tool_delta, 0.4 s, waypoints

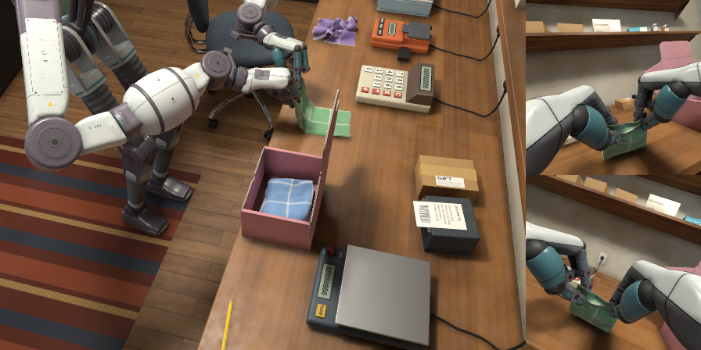R 90 891 1074, 54 83 13, 83 -51 -20, 0, tips 14 52 153, 25 65 155, 9 56 79. L 105 890 1150, 28 75 -59, -81 52 27, 0, tips 22 -47 154, 30 -63 155, 9 -55 79. Base. Camera 1743, 0 75 66, 100 0 0

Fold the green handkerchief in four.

R499526501514500504500t509517494i504481492m500500500 L498474501487505497500t501480493i499519492m500500500 B500500500
